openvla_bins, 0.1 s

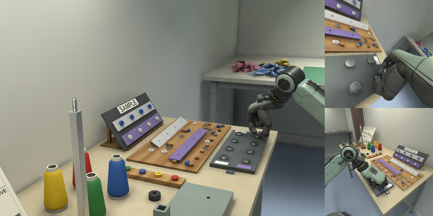R 345 99 1255, 0 96 28, -30 -27 92, 5, tips 23 37 129, 25 69 131, 8 53 80, -13 50 71. Camera 1272, -1 -96 -28

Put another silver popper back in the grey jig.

128 128 128 128 128 128 13 128 127 128 128 129 128 128 128 128 128 128 128
